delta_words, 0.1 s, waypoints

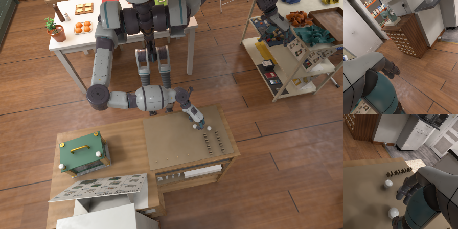R 110 1136 618, -1 100 0, 72 1 -70, 39, tips 21 28 153, 34 88 154, 9 88 155. L 573 801 979, 1 100 0, -96 1 27, 119, tips 22 14 152, 30 -130 154, 6 -130 154. Base. Camera 1210, -3 86 52, 100 4 0

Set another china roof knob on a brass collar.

R down 8 open 1t499500500i500500500 L right 0 tipaway 0 B500500500
